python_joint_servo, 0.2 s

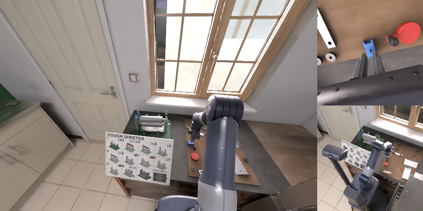R joints 6 51 83 0 46 81, 541 -47 85, -1 0 -100, -100 -5 1, 15. Torso joints 559. Base. Camera 28 162 798, 78 8 -61, 10 -99 0
arm.servo_j([0.100, 0.894, 1.453, 0.005, 0.801, 1.419])
arm.gripper.move(0.015)
torso.move(0.559)
base.move(0.000, 0.000, 0.000)

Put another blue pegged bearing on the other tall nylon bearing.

arm.servo_j([0.100, 0.899, 1.457, 0.006, 0.792, 1.417])
